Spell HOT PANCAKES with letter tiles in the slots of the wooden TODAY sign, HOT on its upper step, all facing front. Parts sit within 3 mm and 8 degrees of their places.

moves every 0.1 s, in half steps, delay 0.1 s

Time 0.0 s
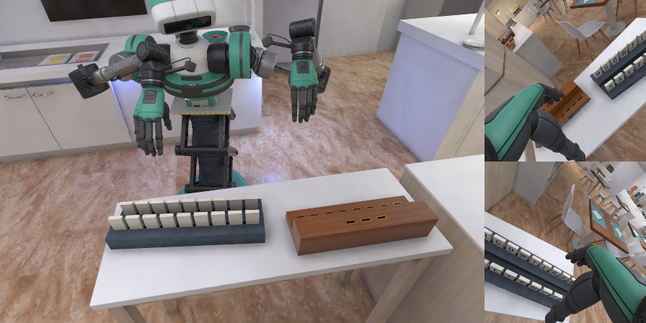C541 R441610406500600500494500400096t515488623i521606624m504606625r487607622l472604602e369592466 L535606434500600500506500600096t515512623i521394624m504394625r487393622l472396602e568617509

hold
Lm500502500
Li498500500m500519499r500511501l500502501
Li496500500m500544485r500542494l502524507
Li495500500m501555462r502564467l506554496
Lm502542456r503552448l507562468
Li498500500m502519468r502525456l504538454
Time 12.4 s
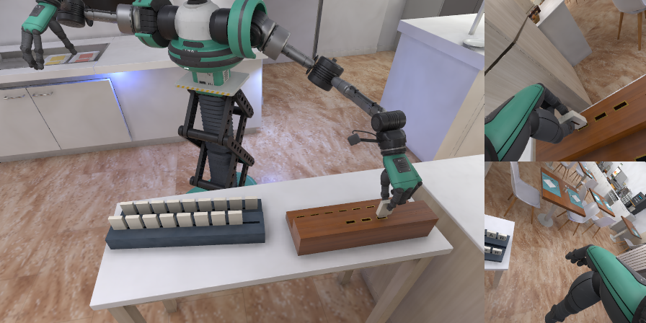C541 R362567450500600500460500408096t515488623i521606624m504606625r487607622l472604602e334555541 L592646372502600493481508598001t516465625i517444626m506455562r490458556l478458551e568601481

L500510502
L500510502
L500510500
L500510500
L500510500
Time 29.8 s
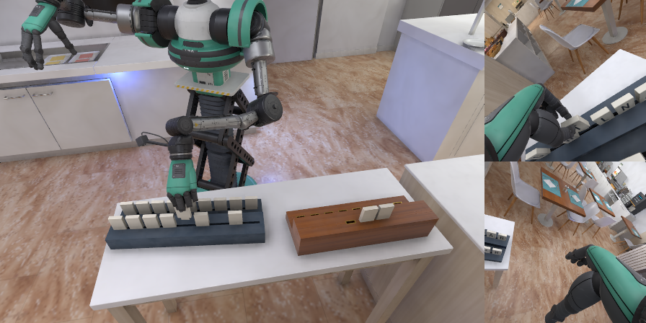C541 R362567450500600500460500408096t515488623i521606624m504606625r487607622l472604602e334555541 L452645375499600500496500600004t515471625i517447626m506456574r490460566l479461559e513620455

L561432497500496500500t501487496m500500497l501500497
L585460495t501489497i502511496m500500497r500500497
L601486493500496500500m500500497l501499497
L610502492m500500497r500500497
L610510492500496500500
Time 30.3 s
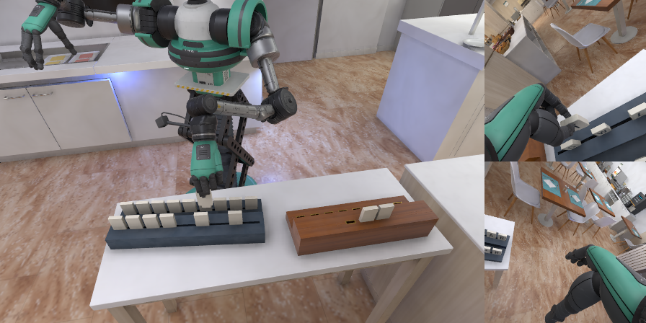C541 R362567450500600500460500408096t515488623i521606624m504606625r487607622l472604602e334555541 L472632374499600499492501600002t515468624i517446625m506456569r491460561l480460555e525616454

L609512494500496498500m500500497r499500497l500500498
L609512494500496498500
L611510494498496500500
L611510494498496500500m500500497r500499498l500499498
L611510494e560478537
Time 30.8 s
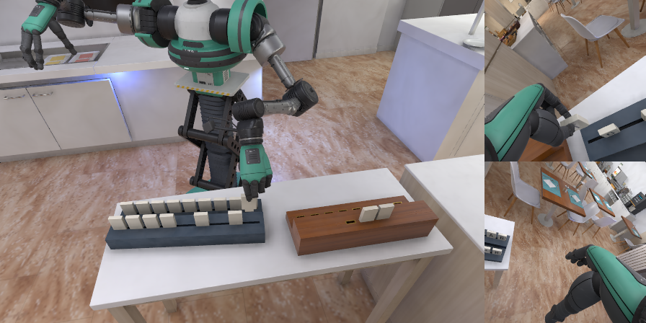C541 R362567450500600500460500408096t515488623i521606624m504606625r487607622l472604602e334555541 L502635372500600498489502599002t515468624i517446625m506456566r490460558l479460553e544615463

L611512494500496498500e554476536
L611512494t502489497m500499499r500499499l500499499
L609512494500496500500
L609510494498496500500
L609510494498496500500r500498499
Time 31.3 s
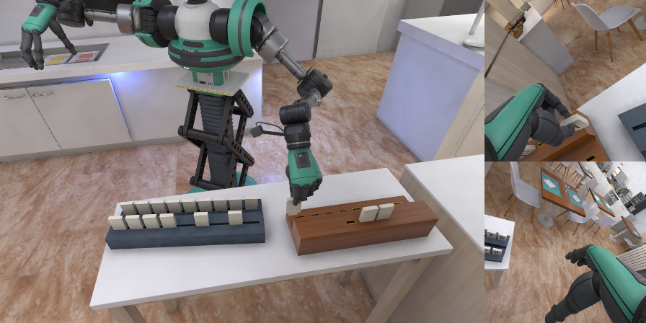C541 R362567450500600500460500408096t515488623i521606624m504606625r487607622l472604602e334555541 L532638371500600498486502599003t515468624i517446625m506455563r490458556l478458551e558609473

L611510494498496498500
L609512494500496498500
L605512495500496500500
L595512494
L577514496498498498500
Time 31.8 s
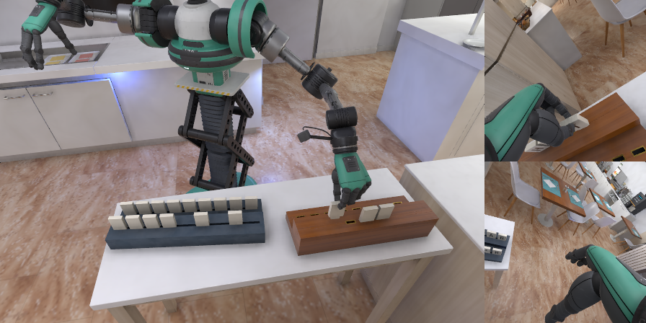C541 R362567450500600500460500408096t515488623i521606624m504606625r487607622l472604602e334555541 L561641369500600497483503599003t515468624i517446625m506455563r490457556l478458551e563607478

L546518499
L520518500
L506512501
hold
L500500500
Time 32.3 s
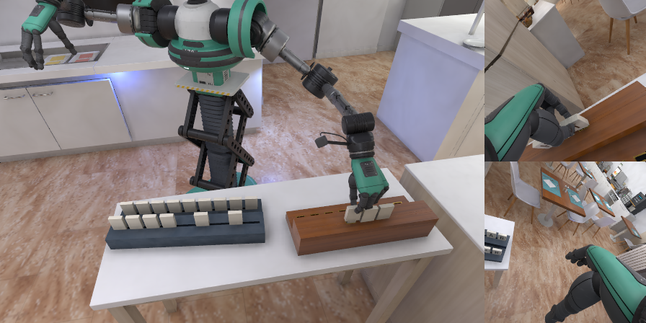C541 R362567450500600500460500408096t515488623i521606624m504606625r487607622l472604602e334555541 L570645369501600496483504598003t515468624i517446625m506455563r490457556l478458551e563606479

hold
L500498498502498502500
L505500494505496507500
L509502493507494509500
L507502495505494507500
L502504496
